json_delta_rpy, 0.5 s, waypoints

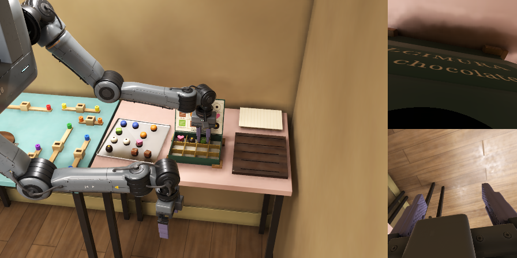R 575 -96 81, 0 0 -100, 0 -100 0, 94. L 583 386 36, 0 0 -100, 100 9 0, 26. Base. Camera 844 -916 1131, -18 76 -62, 97 23 0

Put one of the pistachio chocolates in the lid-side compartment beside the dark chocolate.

{"right": {"position": {"x": 0.0, "y": 0.0, "z": 0.1}}, "left": {"position": {"x": -0.2, "y": -0.1, "z": 0.1}, "grip": 0.31}, "base": {"forward": 0.1, "left": 0.1, "turn_left": 0.0}}
